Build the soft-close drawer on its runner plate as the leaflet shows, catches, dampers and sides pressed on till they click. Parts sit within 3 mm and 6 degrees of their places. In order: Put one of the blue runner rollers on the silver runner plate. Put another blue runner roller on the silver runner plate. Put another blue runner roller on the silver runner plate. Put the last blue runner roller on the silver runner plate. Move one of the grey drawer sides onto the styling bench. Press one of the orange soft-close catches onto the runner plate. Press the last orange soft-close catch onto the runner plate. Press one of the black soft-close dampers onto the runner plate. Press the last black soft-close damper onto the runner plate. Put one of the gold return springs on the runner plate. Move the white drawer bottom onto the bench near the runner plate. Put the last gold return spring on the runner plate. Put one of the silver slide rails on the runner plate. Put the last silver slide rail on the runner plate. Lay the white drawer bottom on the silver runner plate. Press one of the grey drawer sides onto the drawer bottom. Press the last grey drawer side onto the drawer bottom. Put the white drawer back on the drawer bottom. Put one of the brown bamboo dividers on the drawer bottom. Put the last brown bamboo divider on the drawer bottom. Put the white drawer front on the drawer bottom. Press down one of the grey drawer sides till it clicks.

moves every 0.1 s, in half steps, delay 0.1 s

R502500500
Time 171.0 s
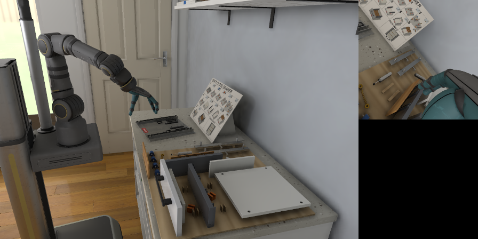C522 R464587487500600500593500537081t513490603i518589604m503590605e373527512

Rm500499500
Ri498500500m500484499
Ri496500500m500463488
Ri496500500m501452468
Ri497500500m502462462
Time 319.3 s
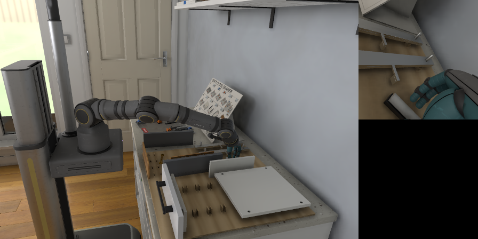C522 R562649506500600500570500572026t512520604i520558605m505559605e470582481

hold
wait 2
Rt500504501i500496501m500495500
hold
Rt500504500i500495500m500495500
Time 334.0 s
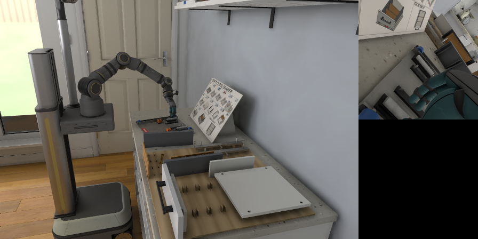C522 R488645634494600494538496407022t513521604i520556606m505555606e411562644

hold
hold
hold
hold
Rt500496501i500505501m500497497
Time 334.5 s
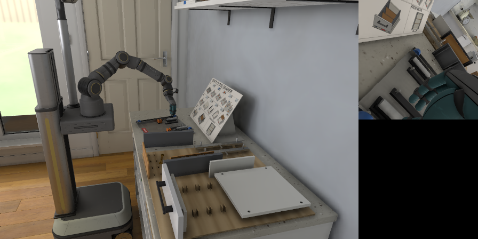C522 R488643634494600494537496407020t513523604i520556606m505555606e410561644

Rt499486502i498517502m499486486
Rt499475501i496526500m500481470
Rt500472498i494527497m501485466
Rt500478497i495518496m501494473
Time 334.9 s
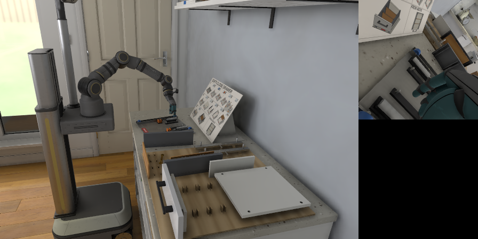C522 R488643634494600494537496407038t512506607i518576607m504539585e410561644

Rm500500485
Ri498503499m500500493
Rm500500496
hold
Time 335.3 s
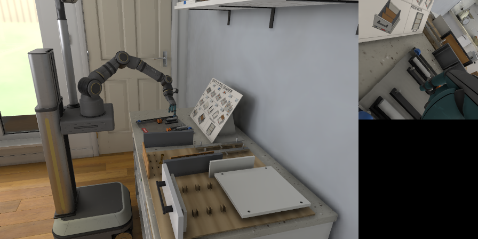C522 R488643634494600494537496407060t512490603i513589604m505536563e410561644

R500492498t501507501i500497501
R499468494t501510499i500492501
R498440482500498500500t500513493i500489496
R498422448500490500500t500513488i500488491
R494420410500482500500t500511488i500488487
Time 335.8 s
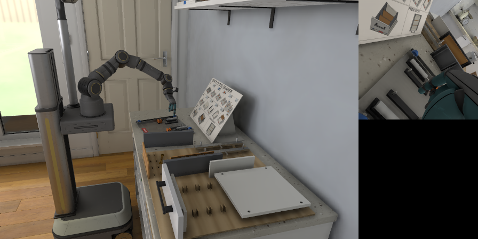C522 R488639633494600494538496407046t513500603i513581605m505536562e409559643

R492438372502472500500t500511492i500490490
R489460348502466500500t501511496i501490494
R487480334504460500500t501509498i501490498
R487492328504456500500t501511499i501489499
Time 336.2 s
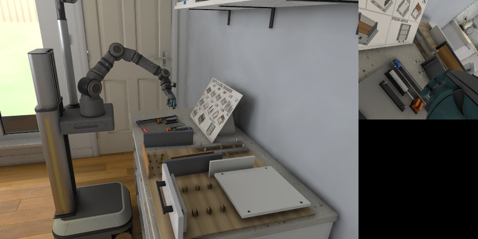C522 R487629617495600494548497413026t513513591i513566592m505536562e404547635

R487498326504452500500t501509500i501489500
R487498326504450500500t501506500i501495500
R487500330504448500500t500504500i500496500
R488500336504448500500t499498500
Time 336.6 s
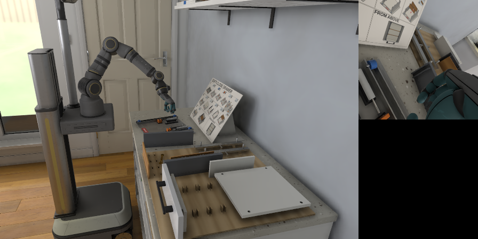C522 R485628591497600495568499427009t514524591i515555591m505536562e402538622

R489500350504452498500t499495500i500498500
R491498366502458498500t500501500e495486382
R492494378502462496500t501501499i501497499e489494384
R493494384502464498500t501500500i500499500e485502385
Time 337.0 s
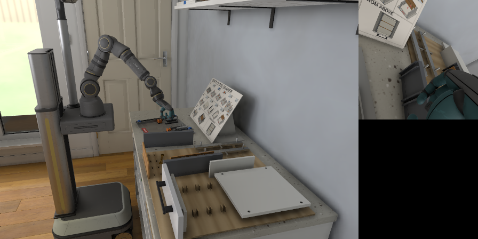C522 R483629567497600497585501447010t514522591i515553591m505536562e403534603

R493494382502466498500t500502500e483508381
R493496380502466498500t500505498i500496498m500500499e481516381
R491498366504462498500t500501500i500501500m500501500e478528374
R491500350504460498500t500501500i500499500e477544366
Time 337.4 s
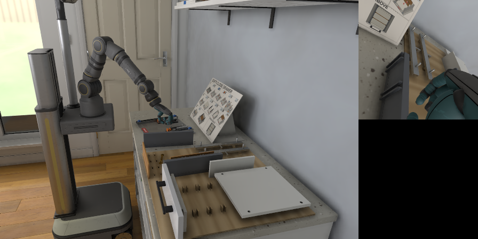C522 R482628550498600497593501464006t514525590i515552591m505536562e401535586

R490510338504460496500i499502501
R490524336504462496500i500501501m500500501
R488550358502468496500
R490574390502476498500
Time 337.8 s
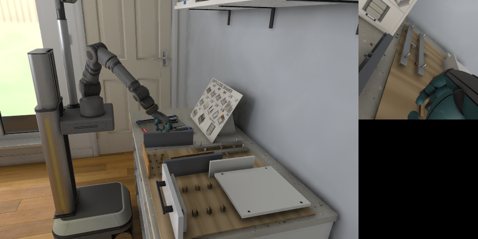C522 R481630527499600499599501484006t514526590i515552591m505537562e398543565

R492584430
R496580462
R498560484
hold
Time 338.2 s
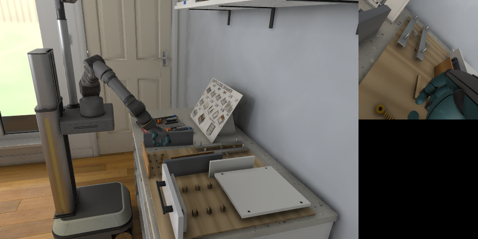C522 R480641513500600501600500494006t514526590i515552592m505537563e399556552

hold
hold
R500502502500498500500
hold
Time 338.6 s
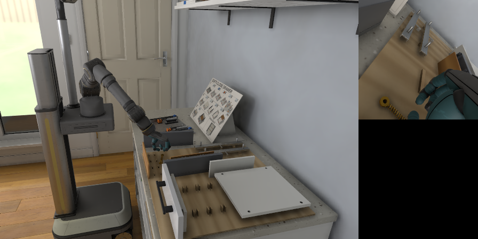C522 R480645512500600500600500494006t514526590i515552592m505537563e400558551

hold
hold
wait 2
R502522500
R502544500498498500500
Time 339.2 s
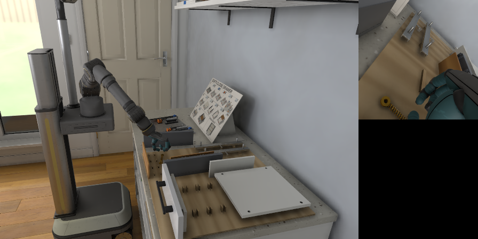C522 R480646512500600500600500495006t514526590i515552592m505537563e399559551

R502558502
R502554502
R502538502
hold
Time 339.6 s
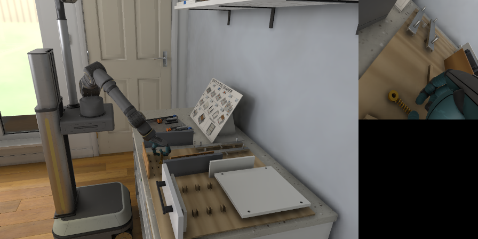C522 R480653512500600500600500496006t514526590i515552592m505537563e400563548

hold
hold
hold
Rt500503500i500497500
Rt500505500i500495500
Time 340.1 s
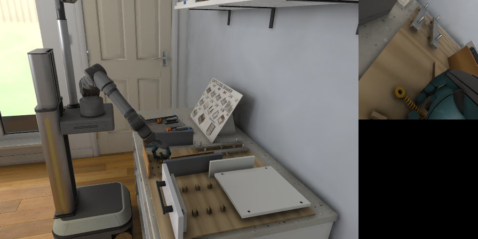C522 R480655512500600500600500496006t514526590i515552592m505537563e401564548

Ri500495500
Ri500495500
Rt501500500
Rt500500499i500498498m500500499
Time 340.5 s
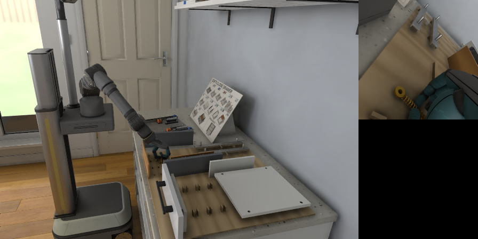C522 R480655512500600500600500496000t514530591i515548593m505537563e401564548

R500498500t501502498i501497497m500500497
R500486500
R500472500t500504499i500496499m500500497
R500450502t500504499m500500497
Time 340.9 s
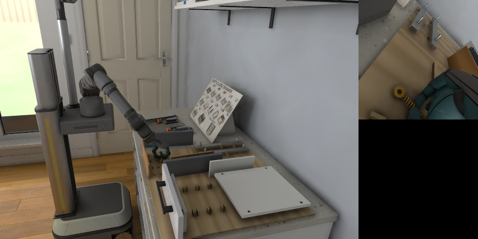C522 R480654512500600500600500496000t515530590i516547591m505537560e401564548

R500438502
R500448502t500504498i501496498m500500497
hold
R500486502
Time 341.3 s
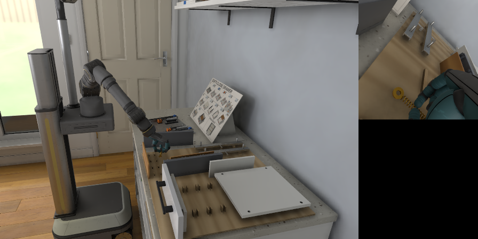C522 R480646512500600499600500496000t515530590i516546592m505537557e400559550

R500494500m500500498
hold
hold
R501470506
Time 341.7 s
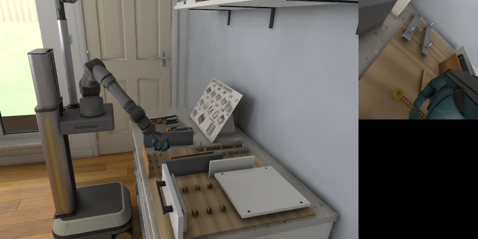C522 R480645512500600500600500496000t515530590i516547592m505537555e400559551

R504442516500496502500
R510420549500478502500
R516418585501460506500
R519436615501440508500
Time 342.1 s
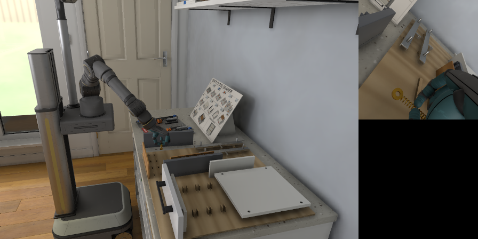C522 R480637516500600499600500501000t515530590i516547592m505537554e399555553

R523458632501428508500
R523478636501422510500
R523490634501418510500
R522496626499418510500
